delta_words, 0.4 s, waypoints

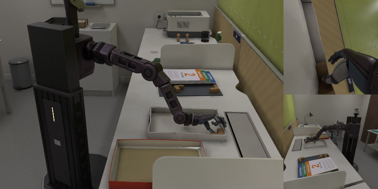R 374 773 1249, 69 57 -45, 73 -59 36, 44, tips 13 11 105, 20 68 105, 6 68 105, -8 34 56, -18 33 50. Base. Camera 812, 0 42 91, 100 1 0

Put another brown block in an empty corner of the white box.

R left 7 up 33 away 8 open 6t500497500i500503500m500503500r500500499l500500500 B500500500
